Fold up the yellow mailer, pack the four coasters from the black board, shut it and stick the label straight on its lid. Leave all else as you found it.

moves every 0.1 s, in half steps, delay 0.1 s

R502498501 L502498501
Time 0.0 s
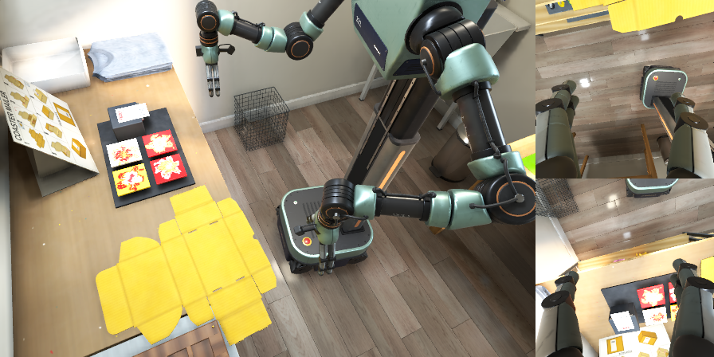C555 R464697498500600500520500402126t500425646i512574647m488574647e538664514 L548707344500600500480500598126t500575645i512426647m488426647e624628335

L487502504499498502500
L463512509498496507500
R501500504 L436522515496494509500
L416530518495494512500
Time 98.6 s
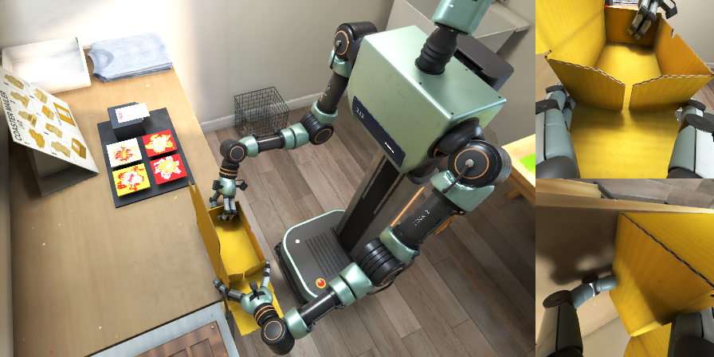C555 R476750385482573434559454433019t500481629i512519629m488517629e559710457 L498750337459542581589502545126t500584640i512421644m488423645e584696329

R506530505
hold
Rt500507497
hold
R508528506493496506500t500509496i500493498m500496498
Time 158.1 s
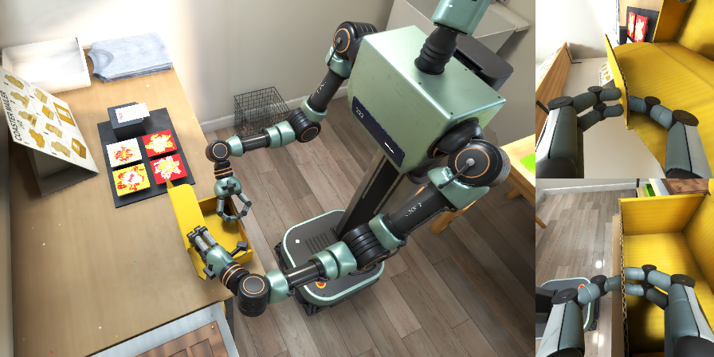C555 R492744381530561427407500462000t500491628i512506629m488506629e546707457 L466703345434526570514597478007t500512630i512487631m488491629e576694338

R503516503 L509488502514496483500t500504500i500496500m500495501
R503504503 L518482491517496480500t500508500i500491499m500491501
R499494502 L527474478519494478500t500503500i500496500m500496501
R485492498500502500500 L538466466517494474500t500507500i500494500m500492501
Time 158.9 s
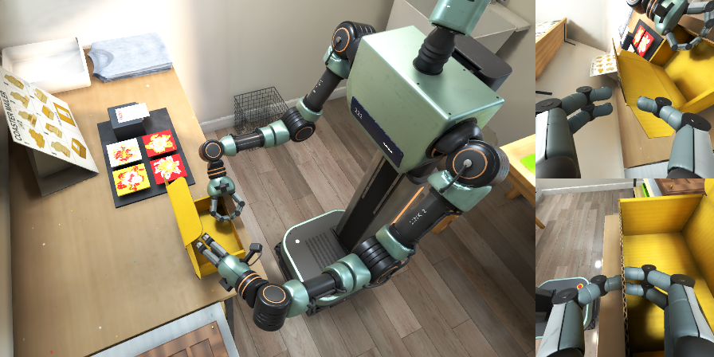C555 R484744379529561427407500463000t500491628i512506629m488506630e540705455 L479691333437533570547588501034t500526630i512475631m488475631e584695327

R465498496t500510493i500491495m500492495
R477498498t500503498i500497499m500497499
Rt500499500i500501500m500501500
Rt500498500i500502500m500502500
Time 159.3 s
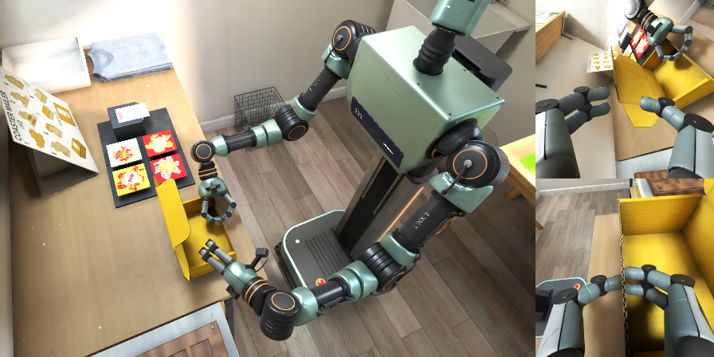C555 R479744379529561427407501464000t500490629i512506630m488506630e535702454 L480690331438534570550586503037t500527630i512474631m488474631e584695325

R502498501501502502500t500498500i500502500
R502498501
Rt500497500i500503500m500503500
hold
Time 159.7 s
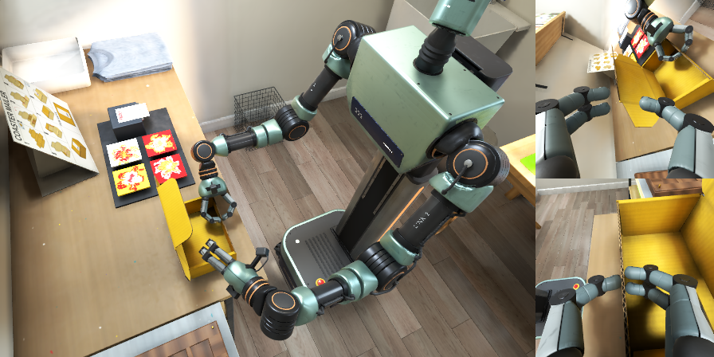C555 R479744379528562427407500464004t500488629i512509630m488508630e536702454 L480690331438534570550586503037t500527630i512474631m488474631e584695325

Rt500499500i500503500m500504500
Ri500502500
Rt500498500i500504500m500504500
Rt500498501
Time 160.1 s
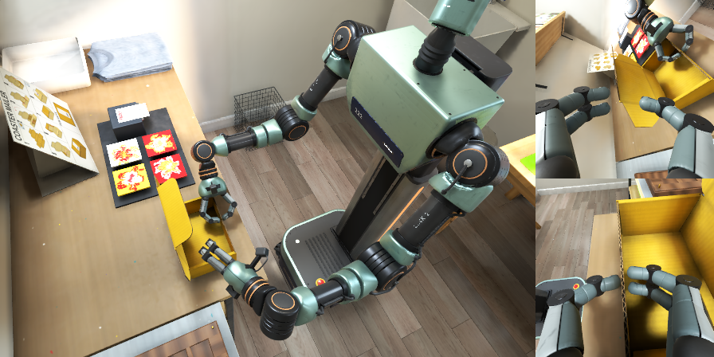C555 R479744379528562427407500464010t500486629i512513630m488513630e536702454 L480690331438534570550586503037t500527630i512474631m488474631e584695325

hold
Ri500501501 L502498501
Rt500498500i500502500m500502500
Ri500502500
Rt500497500i500503500m500503500
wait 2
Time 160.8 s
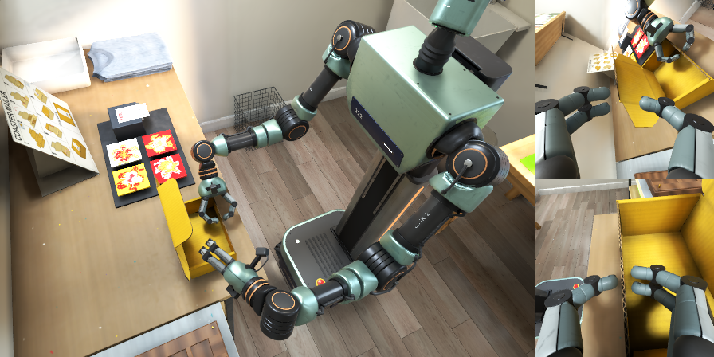C555 R479744379528562427407500464019t500482629i512517630m488517630e536702454 L480690331438534570550586503037t500527630i512474631m488474631e584695325

Ri500501500
R501492504t500497500i500503500m500503500
R500464515
R498436530t500497500i500504500m500504500
R499422546t500497500i500503500
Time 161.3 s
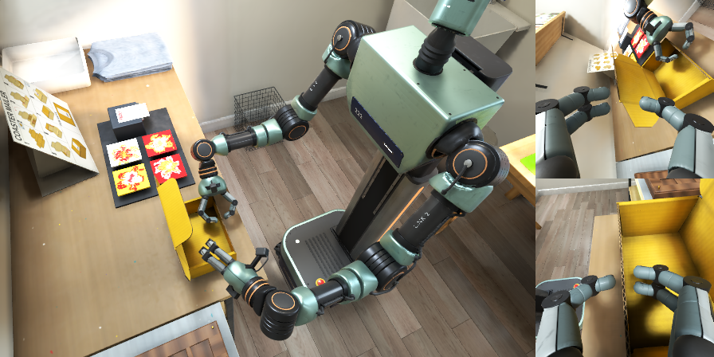C555 R479737381528562427406500465024t500479629i512520631m488520630e536703456 L480690331438534570550586503037t500527630i512474631m488474631e584695325

R501422560t500497500i500503500m500503500
R504428572t500497500i500503500m500503500
R505434576i500502500m500502500
R507460552
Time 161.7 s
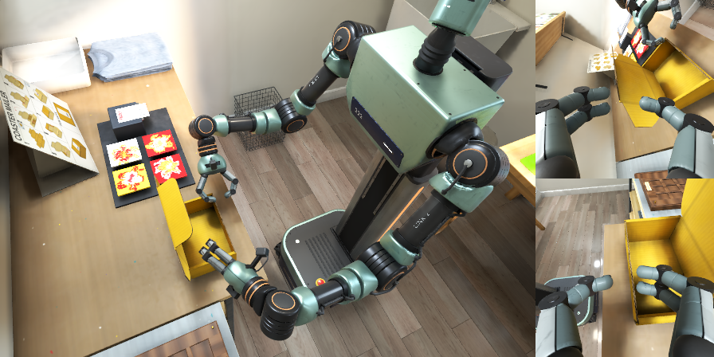C555 R479724393527562427406500465030t500476629i512523631m488523630e535703469 L480690331438534570550586503037t500527630i512474631m488474631e584695325

R504482522
hold
hold
hold
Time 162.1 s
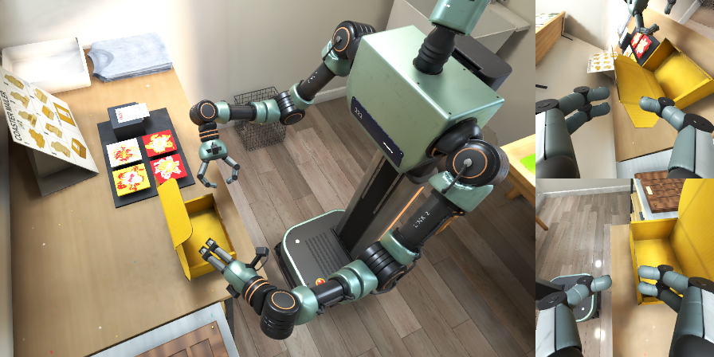C555 R479720398528562427406500465032t500475629i512524631m488524630e534702472 L480690331438534570550586503037t500527630i512474631m488474631e584695325

hold
L505496503
hold
L504498501
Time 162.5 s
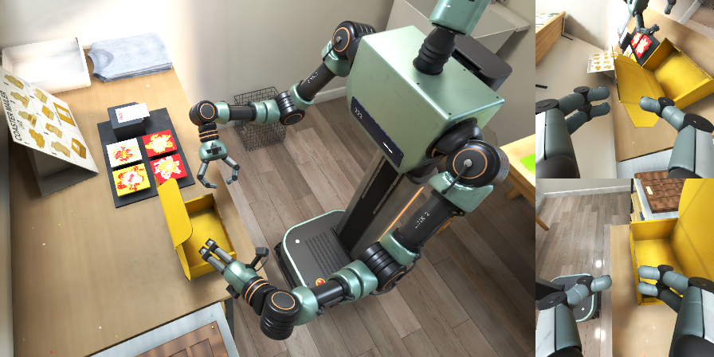C555 R479720398528562427407500464032t500475629i512524631m488524630e534702472 L481690332438534570550587503037t500527630i512474631m488474631e585695325

hold
hold
hold
R509494531507490508500
R518488561511478518500
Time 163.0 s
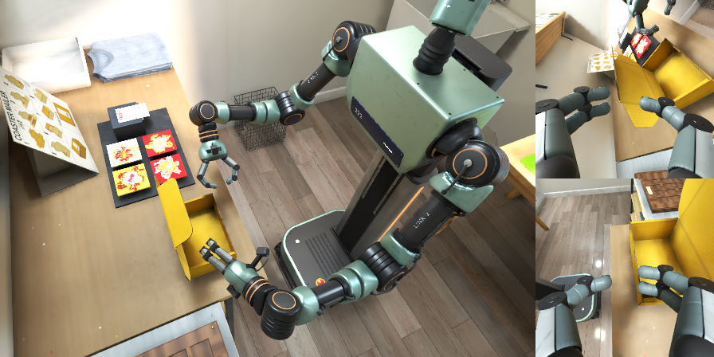C555 R480720401529565430408498460032t500475629i512524631m488524630e534702473 L481690331438534570550586503037t500527630i512474631m488474631e585695325

R523486579515474523500
R523486579517474524500
R521488571516476520500
R519490557513478517500
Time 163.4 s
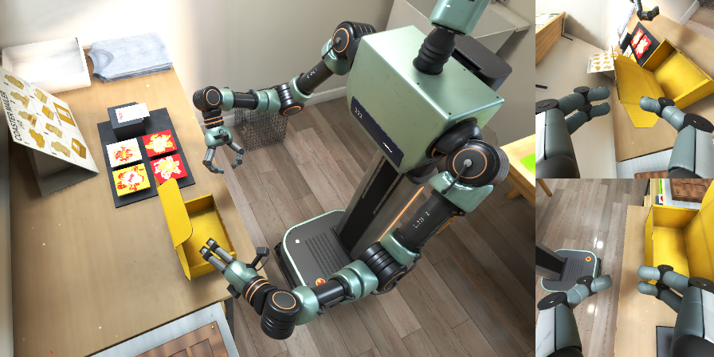C555 R484718415529576441417490446032t500475629i512524631m488524630e534700484 L481690332438534570550586503037t500527630i512474631m488474631e585695325

R512494534 L502498499
R506496513503494503500
hold
R501498498500500500500
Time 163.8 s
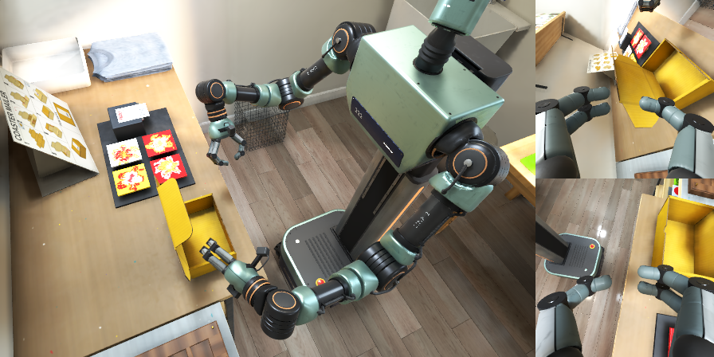C555 R485717420529579446421488440032t500475629i512524631m488524630e534700487 L481690332438534570550586503037t500527630i512474631m488474631e585695325

hold
Lt500506506i500494506m500494506
R502498501 Lt500518514i500480514m500480514
Lt500535516i500464516m500463516
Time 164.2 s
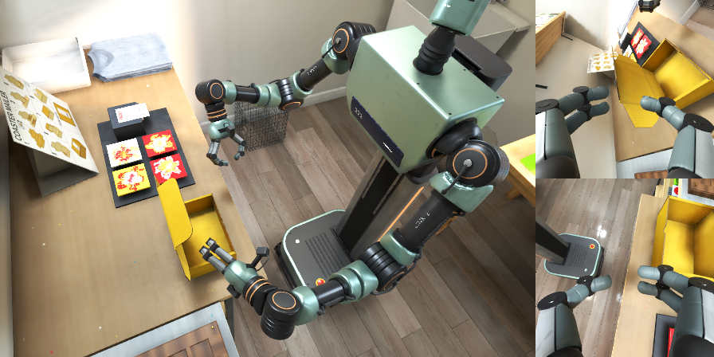C555 R485718420529579446420488441032t500475629i512524631m488524630e534700487 L481690332438534570550586503051t500534637i512466638m488466638e585695325

Lt500536510i500461509m500461509
hold
Lt500515499i500487499m500488499
Lt500508498m500496499
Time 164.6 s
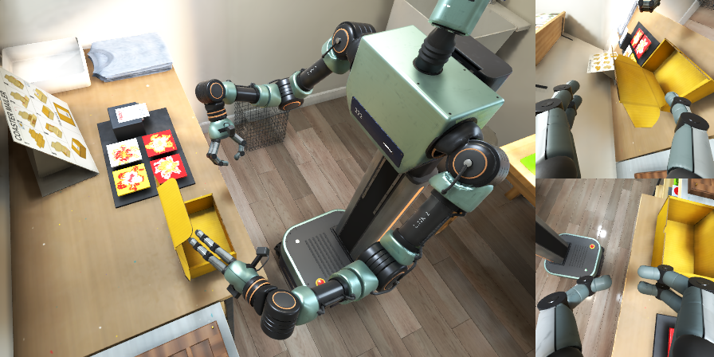C555 R485718420529579446420488441032t500475629i512524631m488524630e534700487 L481690332438534570550586503126t500573646i512426647m488427647e585695325

hold
hold
Rt500494506i500506506m500506506
Rt500479516i500521515m500521515
Rt500462517i500538516m500538516
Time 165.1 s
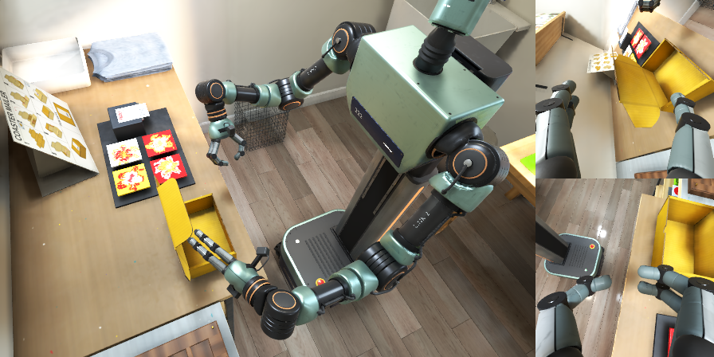C555 R485718420529579446420488441047t500468637i512532638m488532638e534700487 L481690332438534570550586503126t500575645i512426647m488426646e585695325

Rt500461510i500542509m500542509
hold
Rt500485498
Rm500504499
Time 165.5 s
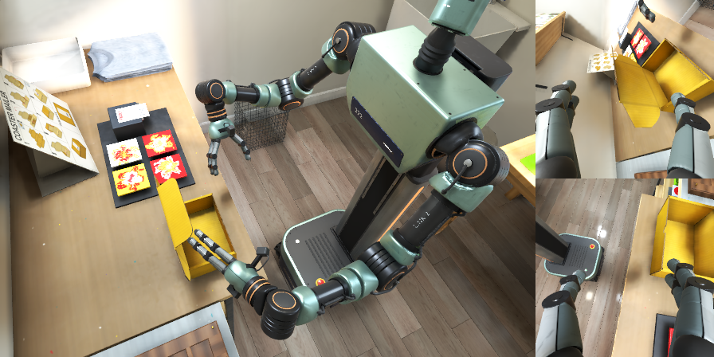C555 R485718420529579446420488441126t500429647i512573647m488573647e534700487 L481690332438534570550586503126t500575645i512426647m488426646e585695325

hold
B500500501
B500496508
B499489522
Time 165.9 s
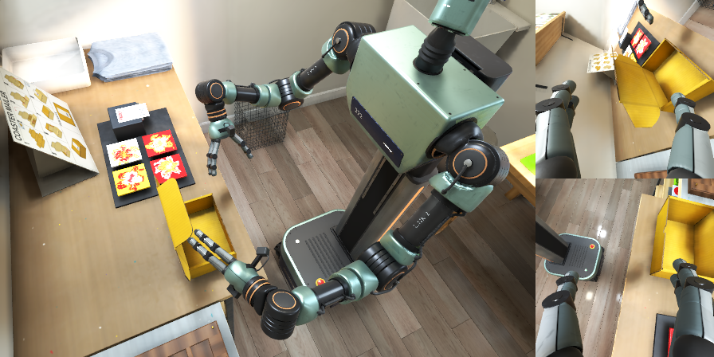C555 R485718419529579446421488440126t500425646i512574647m488574646e533700487 L481690331437534570550586503126t500575645i512426647m488426646e585695326

B499481538
B499474552
B499468563
B499464571
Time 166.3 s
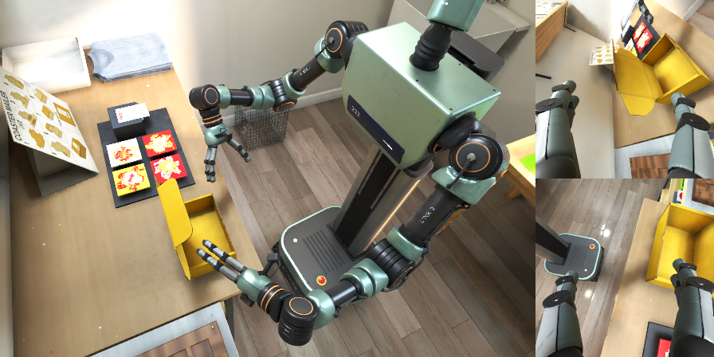C555 R483717412535579450428488431126t500425646i512574647m488574646e521700484 L489690324429534562549587509126t500575645i512426647m488426646e595695332

B500463573
B500464572
B500467568
B499471560
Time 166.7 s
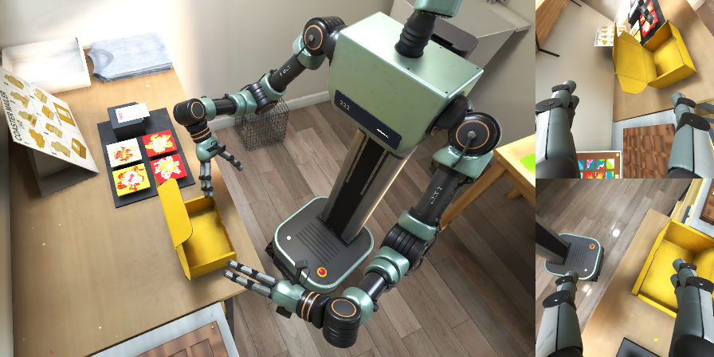C555 R480718397546579459446488417126t500425646i512574647m488574646e503700477 L507690313417534544546586520126t500575645i512426647m488426646e606695343

B499476547
B499483534
B500491518
hold
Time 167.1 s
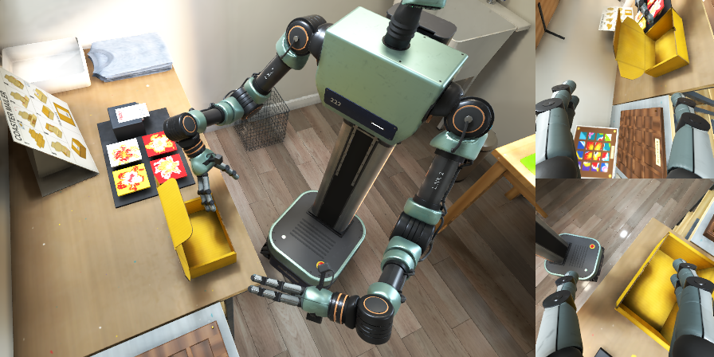C555 R480718391550579464455488412126t500425646i512574647m488574646e494700472 L515690310413534536544586525126t500575645i512426647m488426646e611695350

hold
hold
hold
hold
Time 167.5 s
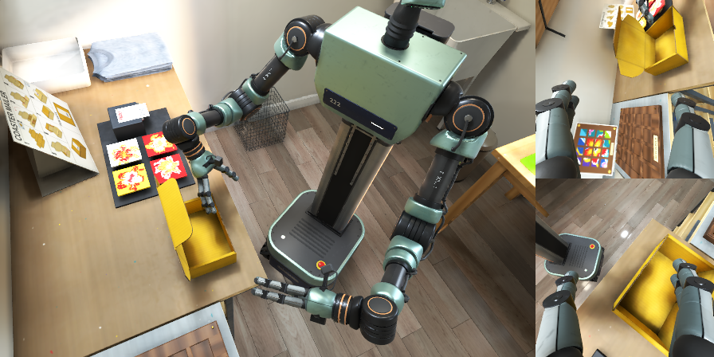C555 R481718390550579464455489411126t500425646i512574647m488574646e495700472 L516690309413534535544586525126t500575645i512426647m488426646e611695350

hold
hold
hold
R482502518501492510500t500502500i500499500m500498500
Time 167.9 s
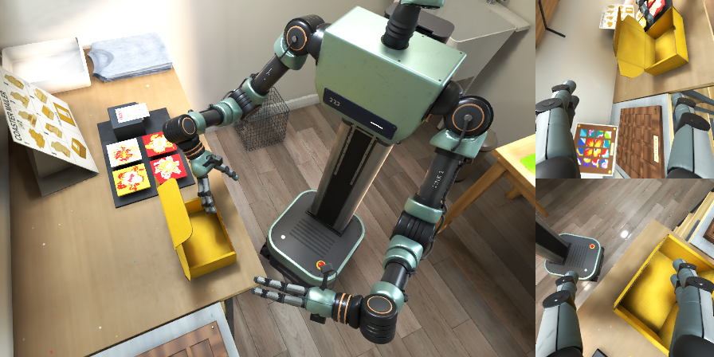C555 R481718390550579464455488411126t500425646i512574647m488574646e495700472 L515690309413534536544586525126t500575645i512426647m488426646e611695350

R459506537502482520500t500504501i500497501m500497501
R435510556503472530500t500503500i500497500m500497500
R422514567503466539500t500504501i500496501m500496501
R413516573505462544500t500501499i500499499m500498500
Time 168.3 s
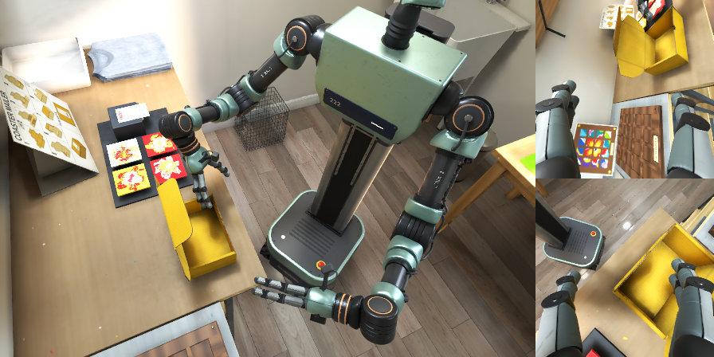C555 R468720401539588473474483405124t500429646i512570648m488570647e489695477 L515690309413534536544586525126t500575645i512426647m488426646e611695350

R412516576507462544500t500503501i500498501m500497501
R408516577509460545500t500512503i500492502m500491502
R411516574509460545500t500503499i500497499m500497499
R416514570510460543500
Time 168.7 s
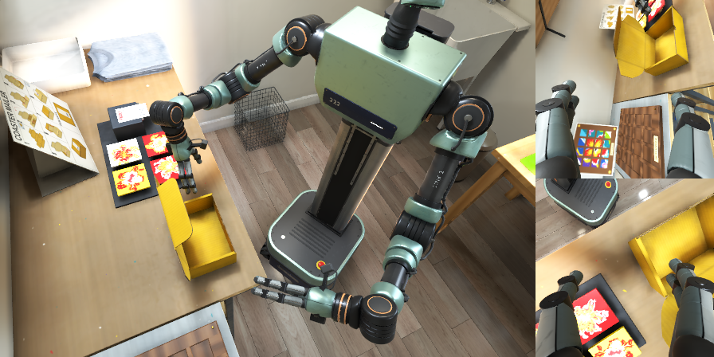C555 R451724414519597485503484401112t500436648i512566649m488565648e484689487 L515690310413534536544586525126t500575645i512426647m488426646e611695350

R425512564509464539500t500497497i500501498m500501498
R435510556508470533500t500502500i500499500m500498500
R447510547506474527500t500499500i500501500m500499500
R457508538505480524500t500499500i500500499m500501500
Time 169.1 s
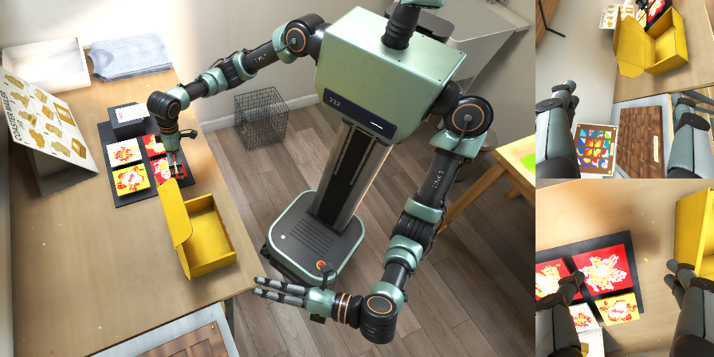C555 R435727427496600493530494405112t500435646i512565647m488564647e482683497 L515690310413534536544586525126t500575645i512426647m488426646e611695350

R465506531504484520500m500501500
R480500518501490512500
hold
Ri500500501
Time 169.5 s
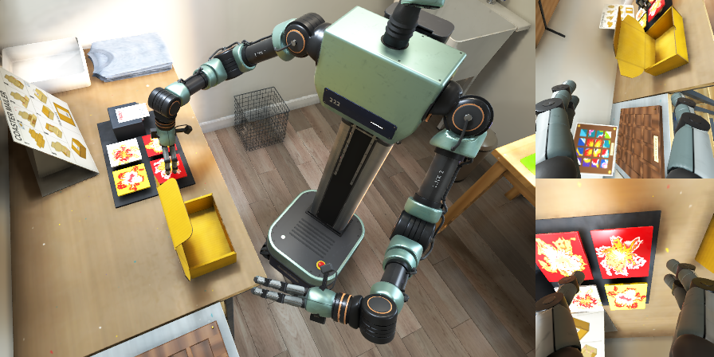C555 R429728432486599494540500408114t500434646i512565646m488565647e481680502 L515690310413534535544586525126t500575645i512426647m488426646e611695350

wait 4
R504498501
hold
hold
hold
R502532501
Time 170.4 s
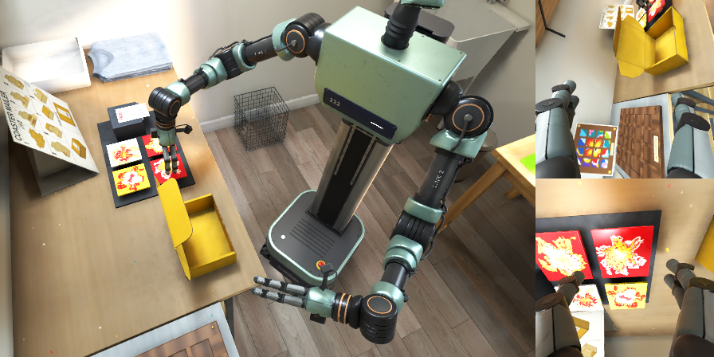C555 R429728432486599494540500408114t500434646i512565647m488565647e481680502 L515690310413534535544586525126t500575645i512426647m488426646e611695350

R500564500
R502568499
R500546500
R502536501
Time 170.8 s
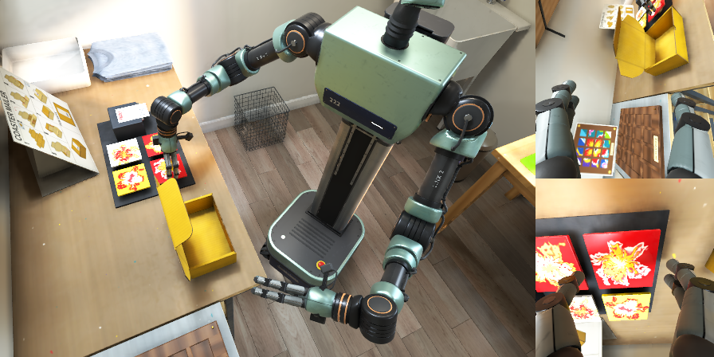C555 R429740432486599494539500408114t500434646i512565647m488565647e486687498 L515690309413534535544586525126t500575645i512426647m488426646e611695350

R502528501
R502514501
hold
R502498501
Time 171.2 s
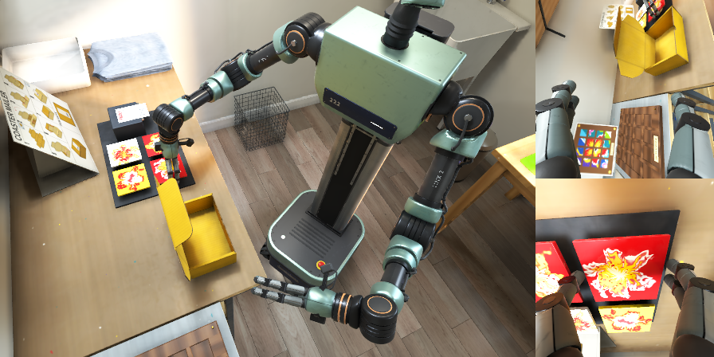C555 R429744432486599494540500408114t500434646i512565647m488565647e488689498 L515690310413534535544586525126t500575645i512426647m488426646e611695350

Rt500503500i500498500m500498500
Rt500505501m500497501
Rt500502500m500498500
Rt500504501i500498501m500497501
Rt500509501i500494501m500493501
Rt500517502i500488502m500488502
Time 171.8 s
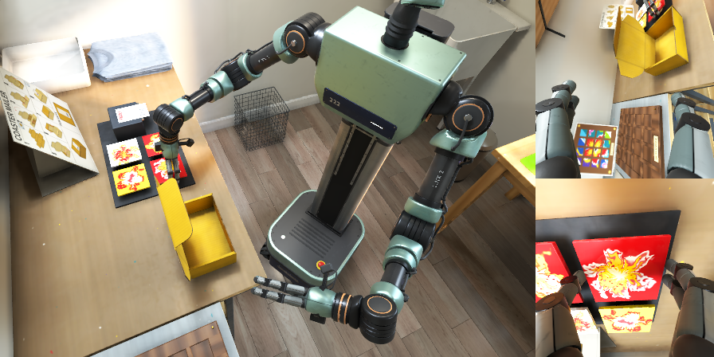C555 R429744432486599494539500408106t500439646i512561648m488561648e488689498 L515690310413534535544586525126t500575645i512426647m488426646e611695350

Rt500521502i500485502m500484502
Rt500518502i500487502m500485502
Rt500521501i500485501m500483501
Rt500522500i500484501m500483501
Rt500523500i500483501m500482501
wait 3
R502480499
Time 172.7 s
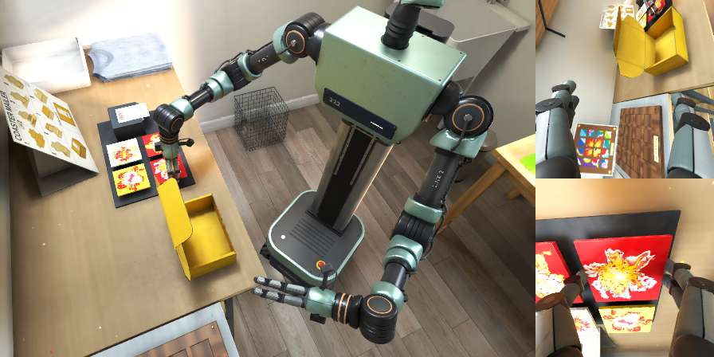C555 R429744432486599494539500408102t500440646i512559648m488560648e488689498 L515690310413534535544586525126t500575645i512426647m488426646e611695350

R506462498
R530454481498498501500
R560456462496496499500
R582454438494496500500
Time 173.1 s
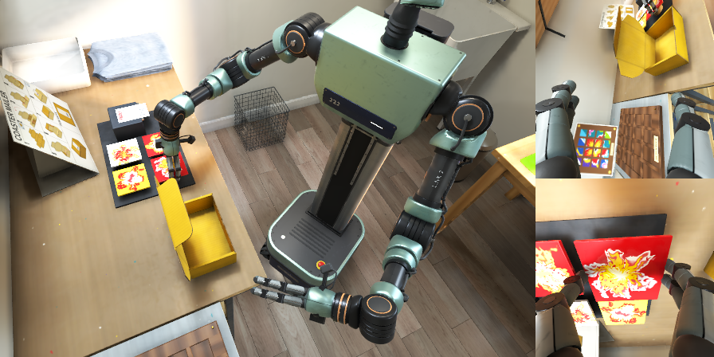C555 R434737428486599492541498409102t500440646i512560648m488560648e487688498 L515690310413534535544586525126t500575645i512426647m488426646e611695350

R584452425494496500500
R580456410494498502500
R568462399495500504500
R559470389495502504500
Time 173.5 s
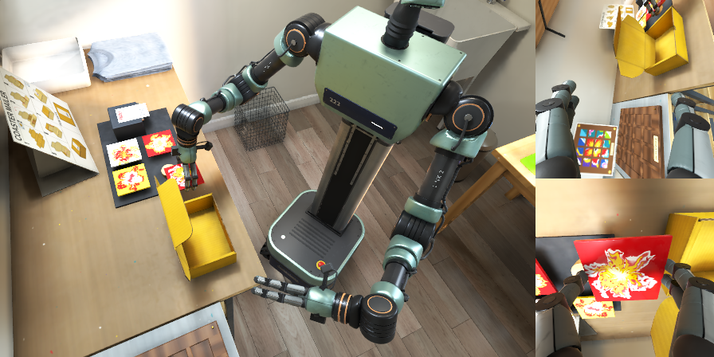C555 R450729410485598488542495409102t500440646i512560648m488560648e497700481 L515690310413534535544586525126t500575645i512426647m488426646e611695350

R550478387
R544488393501502502500
R538496401504504501500
R533500413506504498500
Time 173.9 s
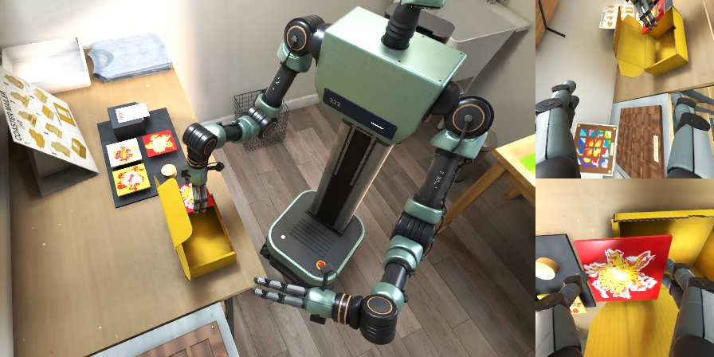C555 R460726385484598489540496408102t500440646i512560648m488560648e512705451 L515690309413534535544586525126t500575645i512426647m488426646e611695350

R526502426506502498500
R521504442506500498500
R516504456506500498500
R510502476504500499500
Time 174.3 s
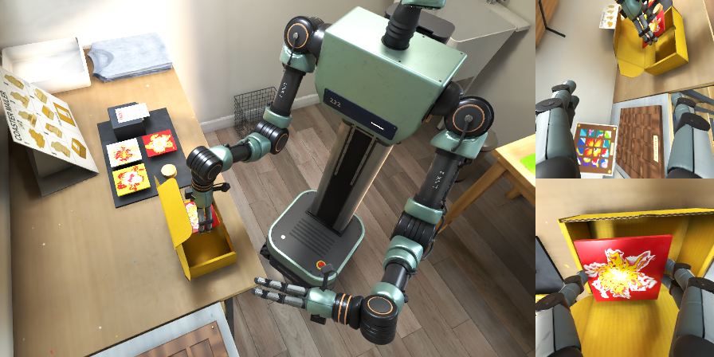C555 R463727374485599493540500408102t500440646i512560648m488560648e518701435 L516690309413534535544586525126t500575645i512426647m488426646e611695350

hold
hold
hold
hold
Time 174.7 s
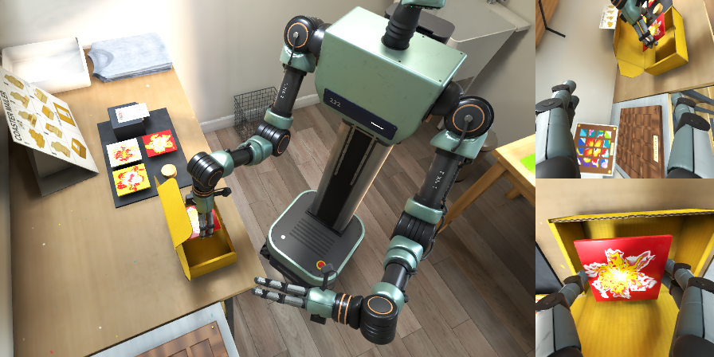C555 R464728373486599494540500408102t500440646i512560648m488560648e518701434 L516690309413534536544586525126t500575645i512426647m488426646e611695350

hold
R499498502
hold
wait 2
R500534500
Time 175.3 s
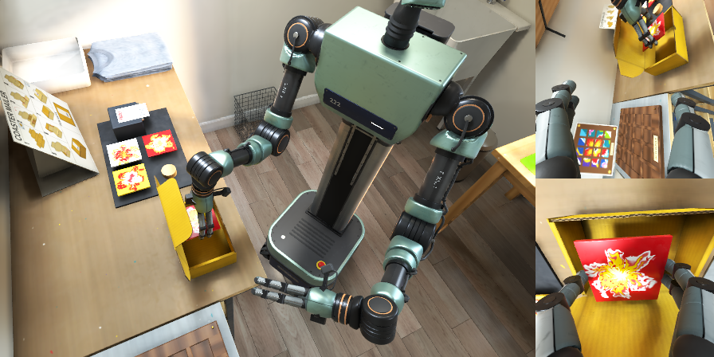C555 R464728373486599494540500408102t500440646i512560648m488560648e518701434 L516690309413534536544586525126t500575645i512426647m488426646e611695350

R500568500
R501586504
R501574502
R501556502
